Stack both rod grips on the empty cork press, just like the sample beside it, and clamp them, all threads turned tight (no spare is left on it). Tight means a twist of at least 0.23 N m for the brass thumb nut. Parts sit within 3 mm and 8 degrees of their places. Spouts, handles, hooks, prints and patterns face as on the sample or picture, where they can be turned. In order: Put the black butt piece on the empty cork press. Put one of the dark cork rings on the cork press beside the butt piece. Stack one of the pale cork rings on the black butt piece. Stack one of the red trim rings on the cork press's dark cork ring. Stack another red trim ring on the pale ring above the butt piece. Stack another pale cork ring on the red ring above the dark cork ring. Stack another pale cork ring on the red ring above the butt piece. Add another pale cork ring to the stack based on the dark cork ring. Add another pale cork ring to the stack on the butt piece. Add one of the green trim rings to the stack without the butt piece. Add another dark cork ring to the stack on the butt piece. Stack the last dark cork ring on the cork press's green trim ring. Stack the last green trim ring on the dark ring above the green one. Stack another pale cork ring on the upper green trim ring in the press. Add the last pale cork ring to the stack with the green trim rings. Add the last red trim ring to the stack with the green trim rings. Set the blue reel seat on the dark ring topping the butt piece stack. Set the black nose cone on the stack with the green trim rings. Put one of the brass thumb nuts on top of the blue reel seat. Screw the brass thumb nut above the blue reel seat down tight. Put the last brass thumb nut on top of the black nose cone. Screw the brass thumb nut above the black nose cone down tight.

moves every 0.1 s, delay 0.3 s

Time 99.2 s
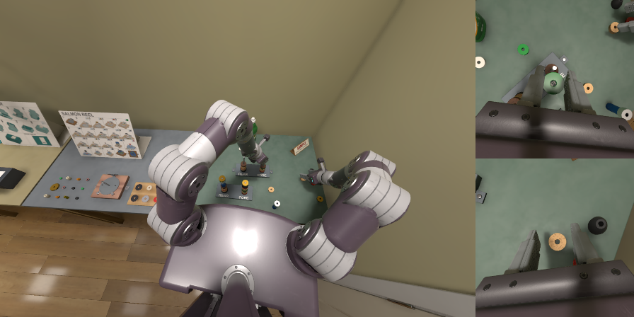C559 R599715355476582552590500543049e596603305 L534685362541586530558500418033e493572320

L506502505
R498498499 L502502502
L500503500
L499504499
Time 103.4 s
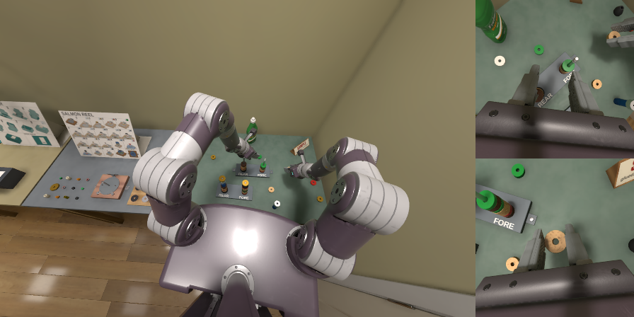C559 R566700358477583550591499542033e569585306 L520675367547582533558500418046e480564320

R456474505
R465479503
R475485502 L499499499500501500500
R487492501
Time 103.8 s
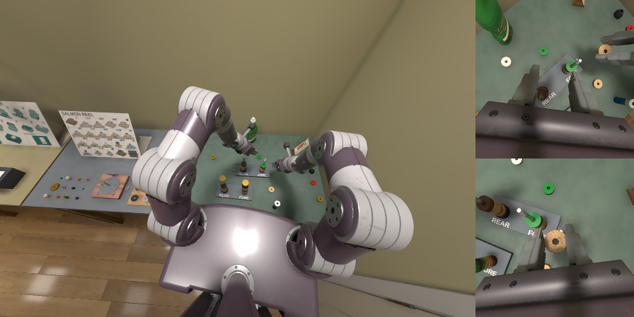C559 R547689360478584549591499542033e556576303 L519673368547582533558500418046e479563320

R495497501499499500500
R500499500
R501499499500500500500
hold
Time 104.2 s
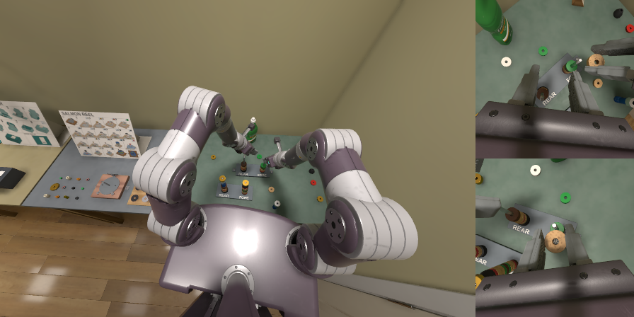C559 R539684361477584549591500542033e552573302 L519673368547582532557500418046e479563321

hold
hold
hold
L501499499
